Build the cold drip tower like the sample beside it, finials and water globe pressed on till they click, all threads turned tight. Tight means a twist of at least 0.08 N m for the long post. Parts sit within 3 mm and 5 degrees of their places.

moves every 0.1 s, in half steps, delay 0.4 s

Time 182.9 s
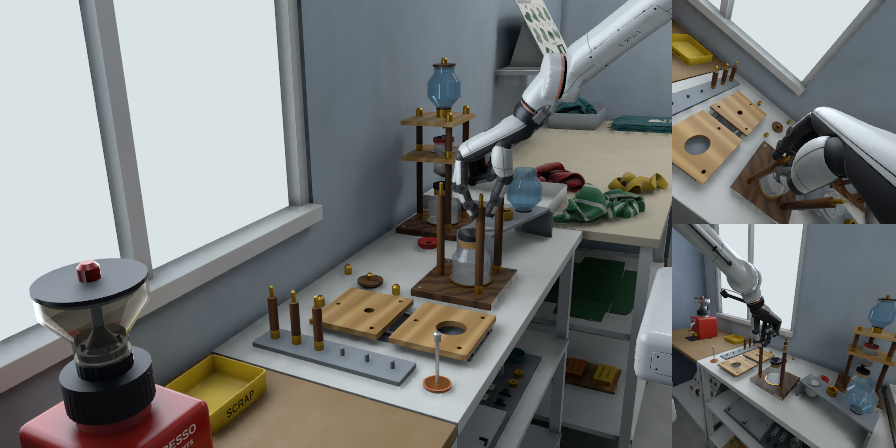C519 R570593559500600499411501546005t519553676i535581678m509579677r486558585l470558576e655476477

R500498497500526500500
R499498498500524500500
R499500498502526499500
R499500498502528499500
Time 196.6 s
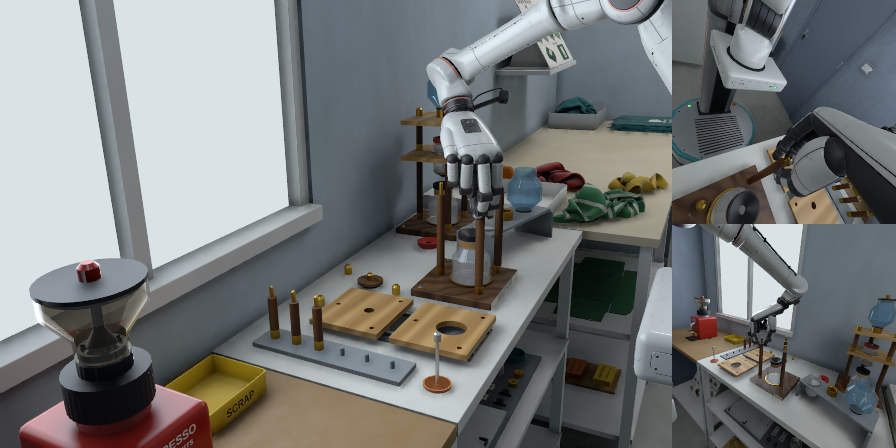C519 R569592559500600500514500401011t518550676i534581679m508584679r485561579l469560572e621492517

R470446444499452498500t501482500i499515501m501517500r500500506l501499503
R465464431500438497500t501482500i500516500m500517500r500501505l501500502
R463486425500430497500t501483500i500516500m500516500r500500503l501500502
R469514430500428497500t500489500r500500503l500500502
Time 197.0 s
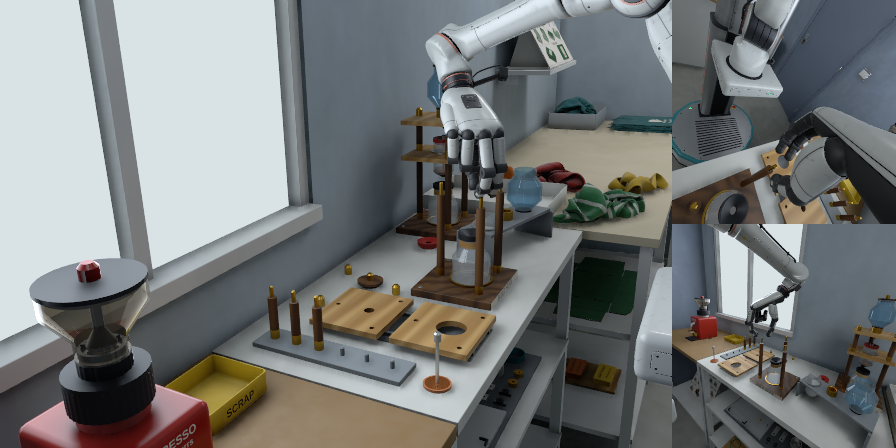C519 R568579558499600500519500402041t520535676i534599677m508598678r486557586l469556579e623490514

R477538439499428498500t500495500r500500502l500500503
R483554444499428498500
R485560453499430498500
R483564460500430500500
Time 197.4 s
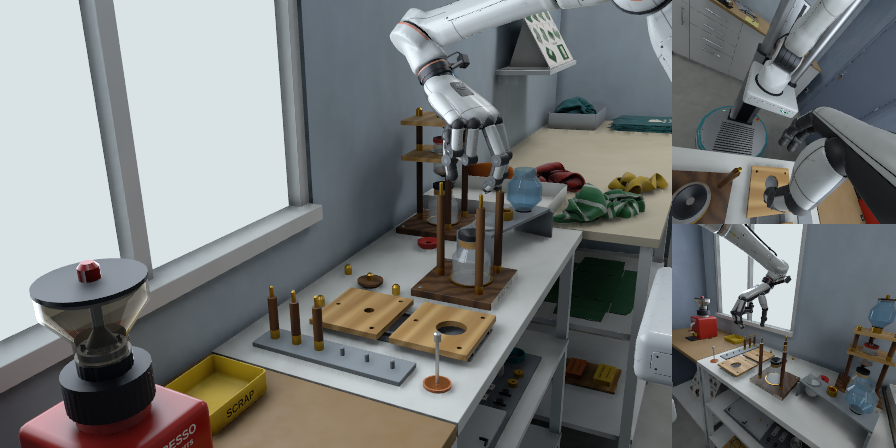C519 R561573543499600501562501421084t521513677i534619678m509619678r486557592l470556582e619488506

R481568467500430500500
R481568474500430500500
R481572479500428500500
R479570484500430500500
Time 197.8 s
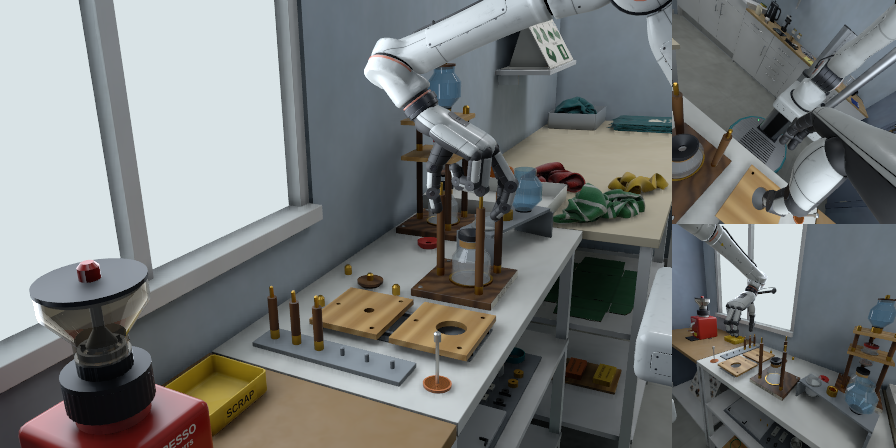C519 R557585532500600500594500467090t521511676i534622678m509622678r486557594l469556584e613489498

R479572484498430501500
R479572484500430503500
R480572485501430502500
R480572485501430502500
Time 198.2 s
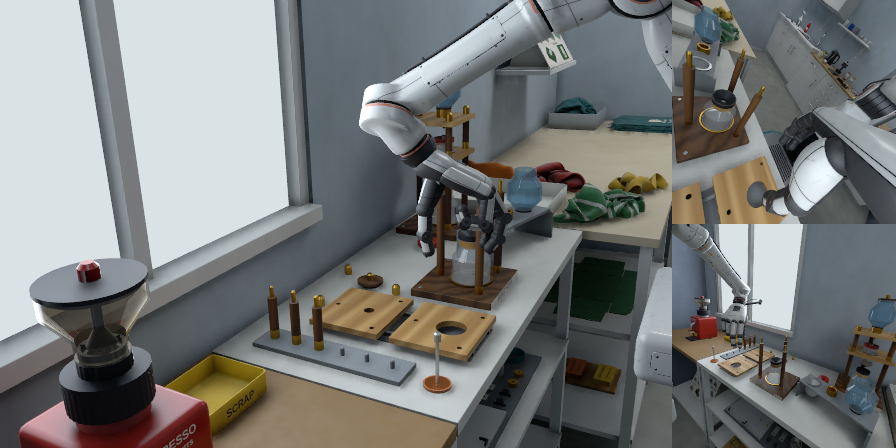C519 R552600527501600500599499514090t521511676i534622678m509622678r486557594l469556584e609490491

R483564488500440503500
R491554492500460503500
R499536498500480503500
R503518500
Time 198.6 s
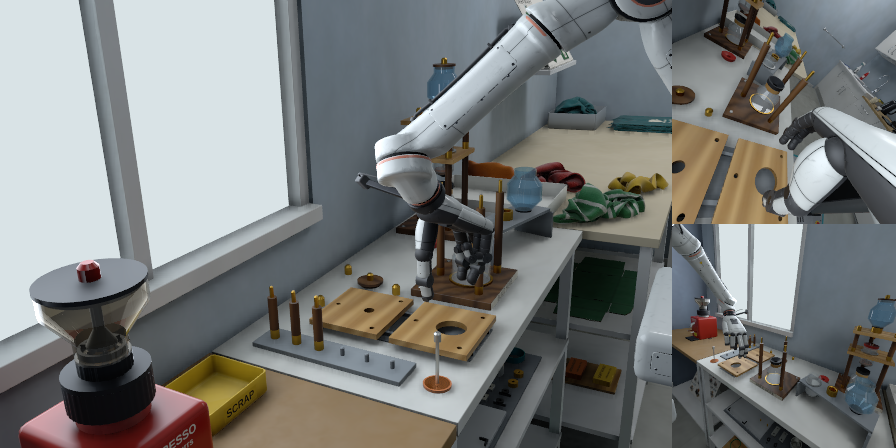C519 R547619523501600500573499569090t521511676i534622678m509622678r486557594l469556584e606490485

hold
hold
hold
hold
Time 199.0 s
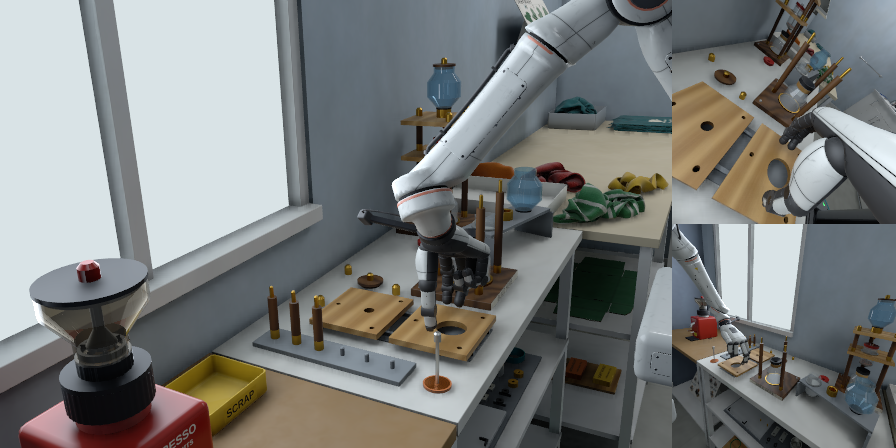C519 R545630521501600500551500586090t521511676i534622678m509622678r486557594l469556584e604492483

hold
R503498503
R502498506
R503498503
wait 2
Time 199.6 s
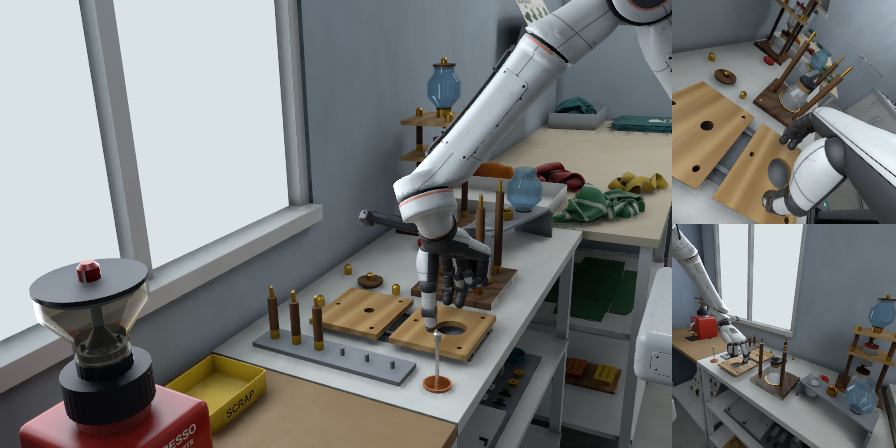C519 R545630521500600500552500586090t521511676i534622678m509622678r486557594l469556584e604492483

hold
Rt500495500i500508498m500502499r500500501
Rt500476498i499528492m499518496r499501513l500500503
Rt500455489i498543484m498540487r496526550l500502531
Rt498450479i497549474m497550478r493580562l494544563
Rt498463477i497531480m498541476r494621532l486604544
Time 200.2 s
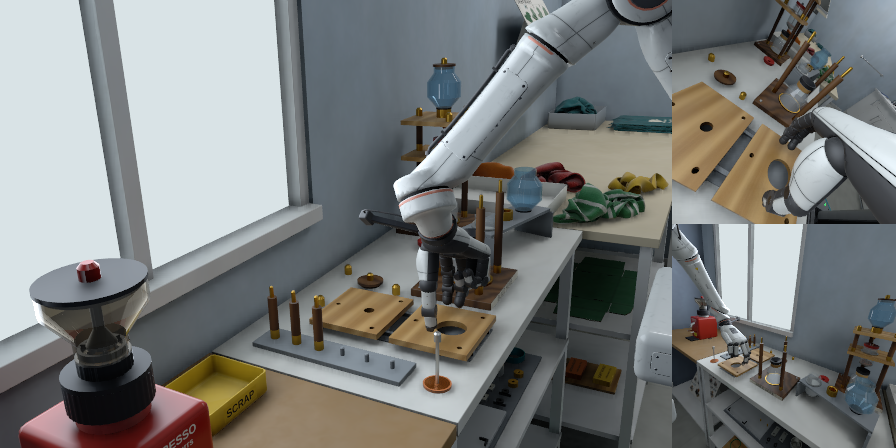C519 R545630522500600500552500586090t521511676i534622678m509622678r486557594l469556584e604492483

Rt498480482i498519485m499522484r500595501l486613502
Rt501491490m499511492l490577468
Rt502497496i500504497r503516491l499528475
Rt502501500i500499501m500500501r501504499l503504495
